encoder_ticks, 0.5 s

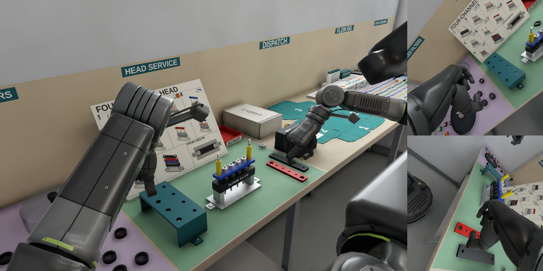R joints 83 73 -66 113 113 -70 -47, 421 -251 909, 8 1 -100, 13 99 2, 23, tips 17 20 106, 16 74 108, 6 43 74, -10 40 66, -22 39 59. L joints 121 69 -80 120 88 -85 43, 442 267 1054, 0 0 -100, -99 17 0, 16, tips 17 -25 106, 17 -69 107, 6 -43 74, -10 -41 66, -22 -39 60. Torso joints 198. Base. Camera -10 476 1390, 70 -57 -43, -64 -77 -4
2987,2874,1301,3333,3334,1248,1515,23,17,20,106,16,74,108,6,43,74,-10,40,66,-22,39,59,3424,2835,1139,3417,3049,1078,2536,16,17,-25,106,17,-69,107,6,-43,74,-10,-41,66,-22,-39,60,198,0,0,2048

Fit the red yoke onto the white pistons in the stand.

2929,2874,1285,3320,3330,1266,1402,23,17,20,106,16,73,107,6,44,74,-10,41,66,-21,39,60,3424,2835,1138,3418,3049,1077,2536,16,17,-25,106,17,-69,107,6,-43,74,-10,-41,66,-22,-39,60,198,0,0,2048
